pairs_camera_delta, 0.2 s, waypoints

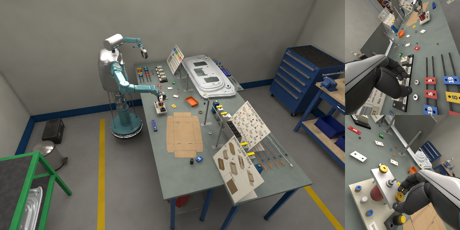R -121 -161 2094, -1 73 68, 79 -41 45, 31, tips 15 24 124, 24 70 125, 7 70 125. L -379 -781 2601, 0 73 68, -80 -40 44, 28, tips 15 -25 125, 24 -68 126, 6 -68 125. Base. Camera 1466, 0 -73 -69

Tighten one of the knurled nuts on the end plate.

R: position x=+1 y=-1 z=+1 rotation rx=+0.6 ry=-8.4 rz=-7.9 grip=-9 thumb thumb_x=+0 thumb_y=+5 thumb_z=+0 index index_x=+0 index_y=-5 index_z=+0 middle middle_x=+0 middle_y=-5 middle_z=+0 | L: position x=+0 y=+0 z=+0 grip=-1 thumb thumb_x=+0 thumb_y=+0 thumb_z=+0 index index_x=+0 index_y=+0 index_z=+0 middle middle_x=+0 middle_y=+0 middle_z=+0 | base forward=+0 left=+0 turn_left=+0.0
